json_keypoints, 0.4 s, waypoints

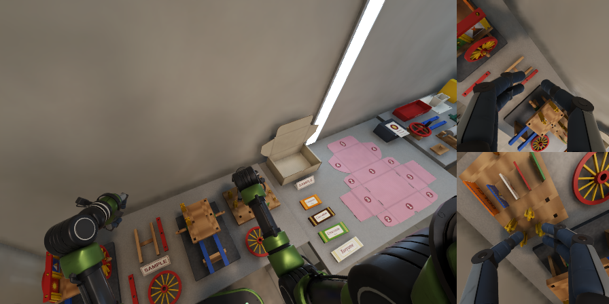R 528 -148 953, -1 0 -100, -98 19 1, 29, tips 0 -24 145, 12 22 147, -12 23 146. L 443 298 1121, 32 14 -94, 84 -50 22, 26, tips 0 22 145, 12 -20 146, -12 -21 146. Base. Head -10 51. Camera 107 -13 1793, 61 -11 -78, -17 -98 0
{"right": {"points": [529.8, -148.8, 1073.2, 552.2, -153.0, 952.9, 504.1, -143.7, 953.6], "thumb": [0.0, -23.6, 145.5], "index": [11.5, 22.3, 146.8], "middle": [-11.5, 22.5, 146.5]}, "left": {"points": [403.9, 281.2, 1233.7, 461.9, 286.3, 1126.3, 423.6, 308.9, 1116.3], "thumb": [0.0, 21.9, 144.9], "index": [11.5, -20.5, 146.5], "middle": [-11.5, -21.1, 146.3]}, "base": [0.0, 0.0, 0.000], "head": [-0.174, 0.897]}

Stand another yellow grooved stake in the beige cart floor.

{"right": {"points": [533.1, -165.5, 1066.1, 556.0, -170.4, 945.9, 508.0, -161.0, 946.4], "thumb": [0.0, -23.7, 145.5], "index": [11.5, 22.1, 146.1], "middle": [-11.5, 22.6, 146.4]}, "left": {"points": [403.9, 282.4, 1233.3, 461.8, 287.6, 1125.9, 423.7, 310.1, 1116.0], "thumb": [0.0, 21.0, 145.2], "index": [11.5, -20.5, 146.4], "middle": [-11.5, -19.5, 146.4]}, "base": [-0.1, 0.4, 0.000]}
